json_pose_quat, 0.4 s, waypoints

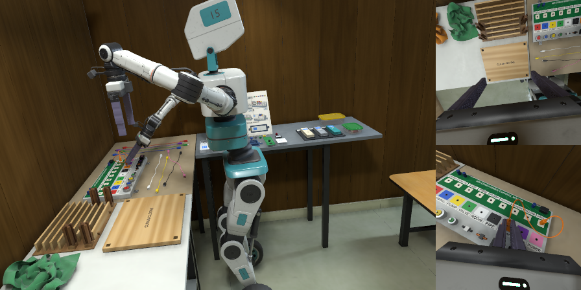R 588 -142 858, 66 23 -72, 34 -94 0, 11. L 410 379 1189, 0 0 -100, 0 -100 0, 128. Base. Camera 100 1493 1481, -1 -94 -34, -99 5 -10
{"right": {"position": [0.588, -0.142, 0.858], "rotation": [0.064, -0.913, -0.158, -0.370], "gripper": 0.011}, "left": {"position": [0.410, 0.379, 1.189], "rotation": [0.001, 1.000, 0.001, 0.000], "gripper": 0.128}, "base": [0.000, 0.000, 0.000]}

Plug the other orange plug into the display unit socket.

{"right": {"position": [0.587, -0.142, 0.843], "rotation": [0.062, -0.915, -0.159, -0.367], "gripper": 0.007}}
